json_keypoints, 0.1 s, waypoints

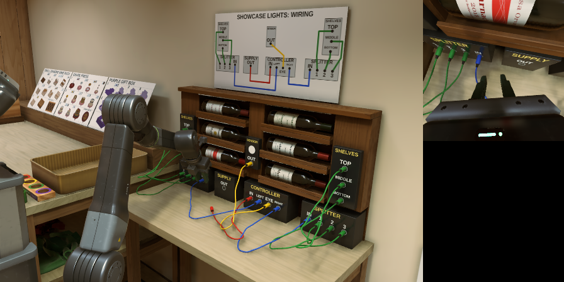R 664 210 870, 51 15 -85, 29 -96 0, 30. Base. Camera -347 -797 1414, 70 66 -26, 69 -72 1
{"arm": {"points": [603.6, 191.7, 972.3, 657.2, 234.0, 870.4, 671.8, 185.7, 870.6]}, "base": [0.0, 0.0, 0.000]}

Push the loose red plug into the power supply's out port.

{"arm": {"points": [587.5, 133.6, 966.8, 629.1, 187.4, 864.8, 654.6, 144.0, 864.7]}, "base": [0.3, 0.1, 0.000]}
